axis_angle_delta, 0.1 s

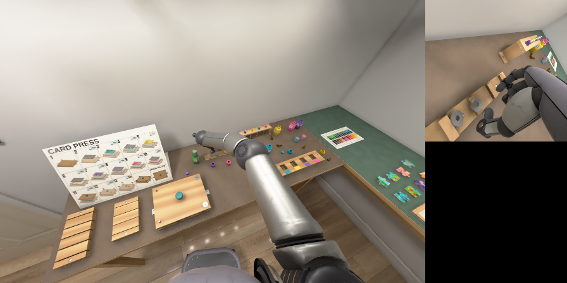R 625 -80 846, 0 0 -100, 51 -86 0, 20, tips 14 17 90, 14 62 92, 6 37 62, -8 34 55. Base. Head -5 49. Camera 129 -8 1494, 66 -6 -75, -9 -100 0

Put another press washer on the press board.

position: 0.0 0.0 -0.4; rotation: 0.12 -0.98 -0.17 0.1; gripper: 2.0; thumb: 0.0 -0.1 0.1; index: 0.0 0.0 0.0; middle: 0.0 0.0 -0.1; ring: 0.0 0.0 0.0
base: 0.0 0.0 0.0
